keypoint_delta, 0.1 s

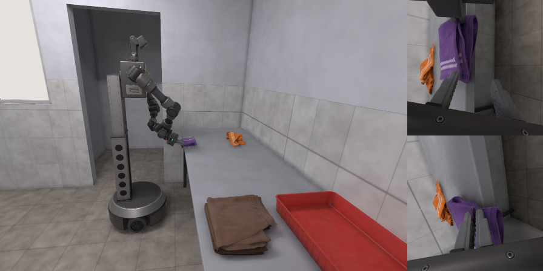R -165 614 1657, 87 47 13, -46 88 -7, 5. L -251 617 1776, 85 47 -24, -45 88 13, 52. Base. Camera 638, 1 30 95, 100 -4 0

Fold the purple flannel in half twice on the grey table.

R500496500498504500502496500 B500500500
